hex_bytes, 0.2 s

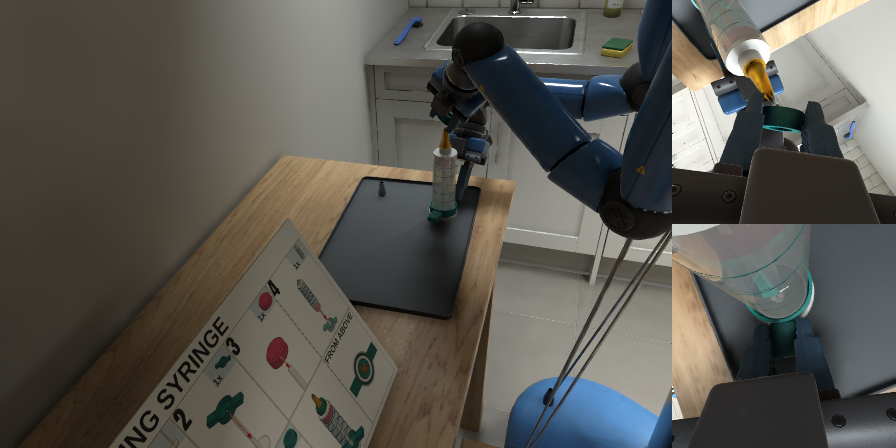R 193 665 1020, -31 81 -49, -84 0 54, 21. L 166 463 972, -10 78 61, -62 -53 57, 33. Base. Camera 696, -5 58 81, 100 9 0

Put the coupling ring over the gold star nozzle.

800800800800800800FFF81E7CE83F7FD76037CB43800800800
